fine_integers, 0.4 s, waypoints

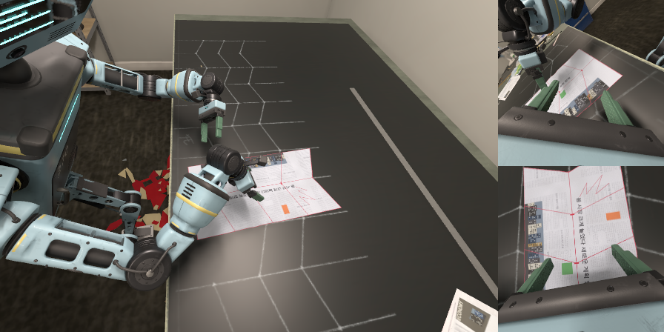R 646 -109 75, 51 10 -86, 18 -98 -1, 110. L 517 86 115, -12 -88 -45, -58 43 -69, 80. Camera 499 -500 738, 17 57 -81, 98 -17 9
64591,-10926,7533,-29622,-2643,-8251,11000,51721,8564,11513,6391,-22830,13404,7992

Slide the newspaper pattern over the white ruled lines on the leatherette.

65821,-8848,3096,-29808,-2667,-7745,11000,51732,8564,11508,6356,-22817,13402,7992
